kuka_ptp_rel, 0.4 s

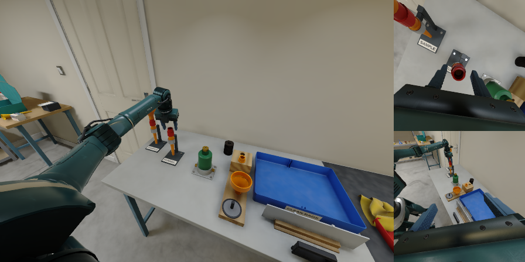R joints 85 97 -49 103 -35 81 -58, 356 -354 517, 40 78 -48, 91 -31 26, 110. L joints 72 44 -53 54 -121 87 22, 625 455 217, 26 9 -96, 32 -95 -1, 55. Torso joints 449. Base. Head 26 32. Camera 110 39 599, 76 37 -53, 44 -90 0

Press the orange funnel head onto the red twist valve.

R: PTP_REL {A1 -0.03, A2 0.01, A3 -0.05, A4 0.02, A5 -0.01, A6 -0.05, A7 -0.05}
L: PTP_REL {A1 -0.94, A2 2.27, A3 3.76, A4 12.02, A5 0.18, A6 4.60, A7 3.31}
L: GRIP(108.5)
